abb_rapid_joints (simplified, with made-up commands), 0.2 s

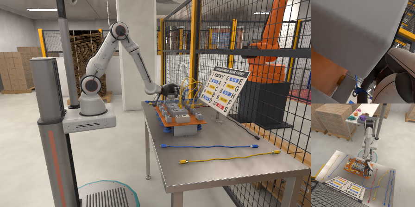R joints -5 26 131 7 -62 -65, 720 54 1017, 88 -40 -24, 40 91 -9, 0, tips 25 52 155, 26 79 157, 9 64 89, -14 61 79, -32 59 72. Torso joints 588. Base. Camera 87 -1170 1368, 30 91 -28, 95 -32 -1
MoveAbsJ [-5.1,26.1,130.9,6.5,-62.1,-64.7], v10, fine, tool0;
g_MoveTo 0.0;
Set_thumb [24.5,52.2,154.9];
Set_index [25.9,79.1,156.7];
Set_middle [9.5,64.1,89.3];
Set_ring [-14.2,61.0,79.4];
Set_little [-31.7,59.1,72.2];
Set_torso [588.0];
Set_base [0.0,0.0,0.0];

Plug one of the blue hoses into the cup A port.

MoveAbsJ [-4.9,27.1,131.1,6.8,-63.1,-64.5], v50, fine, tool0;
Set_thumb [29.5,74.9,142.2];
Set_index [30.4,58.1,142.9];
Set_ring [-14.3,61.2,79.0];
Set_little [-31.2,59.2,72.4];
Set_base [0.2,-0.1,0.0];
